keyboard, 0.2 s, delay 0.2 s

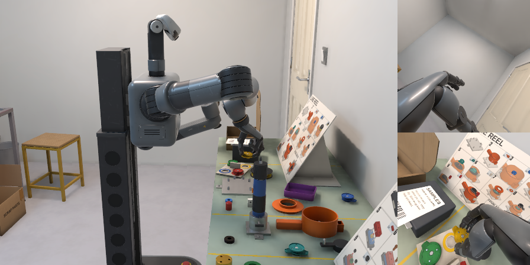R 198 510 1511, -16 98 8, 98 14 15, 32, tips 17 22 124, 26 71 124, 6 70 124, -13 42 57. L 131 336 1981, 74 -3 67, 64 31 -70, 96, tips 17 13 122, 29 -106 123, 6 -107 125, -18 -107 121. Base. Camera 582, 0 27 96, 100 0 0

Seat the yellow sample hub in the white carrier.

R> f2 x14
